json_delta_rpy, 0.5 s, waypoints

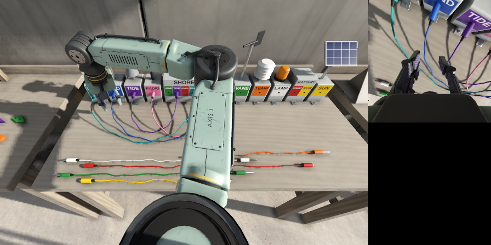R 715 291 104, 15 7 -99, 40 -92 0, 44. Base. Head 0 50. Camera 233 0 564, 64 0 -77, 0 -100 0

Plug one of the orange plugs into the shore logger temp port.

{"arm": {"position": {"x": -95.9, "y": -170.8, "z": -15.1}, "rotation": {"roll": -0.9, "pitch": 2.6, "yaw": 33.9}}, "base": {"forward": 0.2, "left": 0.1, "turn_left": 0.0}}
